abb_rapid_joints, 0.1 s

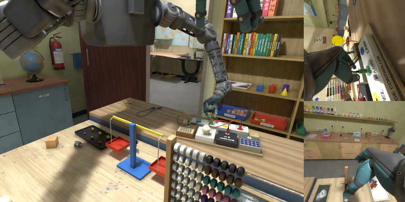R joints 59 46 -36 105 -123 82 -120, 616 -205 565, 10 44 -89, 98 -19 1, 96, tips 15 -12 123, 21 106 124, 4 106 125, -13 107 122. L joints 38 76 -103 77 -10 59 -32, 284 415 93, 55 -50 -67, 68 74 1, 10, tips 15 -29 124, 15 -64 126, 6 -44 75, -10 -40 66. Torso joints 570. Base. Camera 801 -549 539, -69 64 -33, 68 74 2
T_ROB_R: MoveAbsJ [59.4,45.8,-36.0,104.7,-122.9,81.8,-120.3], vmax, fine, tool0;
T_ROB_R: g_MoveTo 96.0;
T_ROB_R: Set_thumb [14.9,-12.0,123.1];
T_ROB_R: Set_index [21.1,105.6,124.2];
T_ROB_R: Set_middle [3.9,106.3,125.3];
T_ROB_R: Set_ring [-12.6,106.7,121.6];
T_ROB_L: MoveAbsJ [37.6,75.6,-102.6,76.5,-10.2,59.4,-32.3], vmax, fine, tool0;
T_ROB_L: g_MoveTo 10.0;
T_ROB_L: Set_thumb [15.0,-28.8,124.3];
T_ROB_L: Set_index [15.0,-64.1,125.6];
T_ROB_L: Set_middle [6.0,-43.6,74.8];
T_ROB_L: Set_ring [-10.2,-40.1,66.5];
Set_torso [569.8];
Set_base [0.0,0.0,0.0];

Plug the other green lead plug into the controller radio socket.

T_ROB_L: g_MoveTo 2.1;
T_ROB_L: Set_thumb [15.0,-33.7,124.3];
T_ROB_L: Set_index [16.0,-58.2,125.6];
T_ROB_L: Set_middle [5.9,-43.6,75.3];
T_ROB_L: Set_ring [-10.2,-40.1,66.6];
Set_base [0.1,-0.1,0.0];
